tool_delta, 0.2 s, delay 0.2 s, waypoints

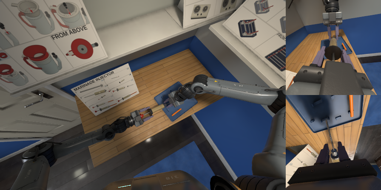R 178 715 206, -36 93 -8, 43 8 -90, 30. L 45 689 141, 88 18 44, 37 31 -87, 52. Base. Head -9 69. Camera 873, 0 93 36, 100 0 0

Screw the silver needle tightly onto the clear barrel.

R497498501515500497500 L500499499500500398491 B500500500 E500500
